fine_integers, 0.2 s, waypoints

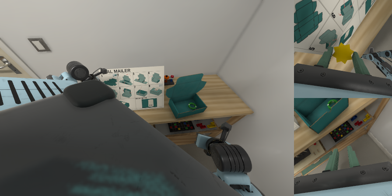R 429 -45 115, 57 23 -79, 38 -92 1, 24. L 266 501 169, 32 -12 -94, -37 -93 0, 53. Base. Head 40 49. Camera 111 51 609, 50 43 -75, 65 -76 0
42858,-4497,11489,-28090,-5658,-9581,2447,26577,50065,16919,29850,-5668,5200,5281,0,0,0,7055,8471

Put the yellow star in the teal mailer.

42862,-4505,11368,-28095,-5659,-9546,2447,29802,46113,16557,29891,-6736,3441,4913,4,-7,1,7053,8471
